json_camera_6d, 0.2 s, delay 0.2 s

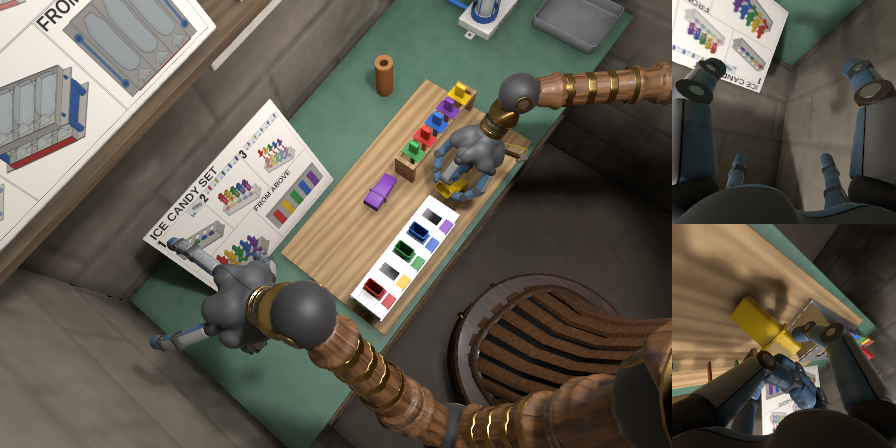R 276 -94 1190, -35 61 71, -70 34 -63, 0, tips 0 34 114, 30 -1 180, 0 -7 140, -30 0 180. L -208 124 819, -59 5 80, 48 83 30, 195, tips 0 110 179, 110 0 179, 0 -110 179, -110 0 179. Base. Camera 1211, -11 -31 -94
{"right": {"position": [0.276, -0.094, 1.190], "rotation": [0.621, 0.720, -0.310, -0.702, 0.335, -0.628], "gripper": 0.000, "thumb": [0.000, 0.034, 0.114], "index": [0.030, -0.001, 0.180], "middle": [0.000, -0.007, 0.140], "ring": [-0.030, 0.000, 0.180]}, "left": {"position": [-0.208, 0.124, 0.819], "rotation": [0.647, -0.563, 0.514, 0.477, 0.825, 0.303], "gripper": 0.195, "thumb": [0.000, 0.110, 0.179], "index": [0.110, 0.000, 0.179], "middle": [0.000, -0.110, 0.179], "ring": [-0.110, 0.000, 0.179]}, "base": [0.000, 0.000, 0.000]}

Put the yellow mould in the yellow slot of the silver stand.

{"right": {"position": [0.253, -0.105, 1.101], "rotation": [0.655, 0.691, -0.306, -0.682, 0.366, -0.634], "gripper": 0.000, "thumb": [0.000, 0.034, 0.115], "index": [0.028, 0.000, 0.179], "middle": [0.000, -0.008, 0.138], "ring": [-0.029, 0.000, 0.180]}, "left": {"position": [-0.208, 0.124, 0.819], "rotation": [0.647, -0.563, 0.514, 0.477, 0.825, 0.302], "gripper": 0.195, "thumb": [0.000, 0.110, 0.179], "index": [0.110, 0.000, 0.179], "middle": [0.000, -0.110, 0.179], "ring": [-0.110, 0.000, 0.179]}, "base": [0.000, 0.000, 0.000]}
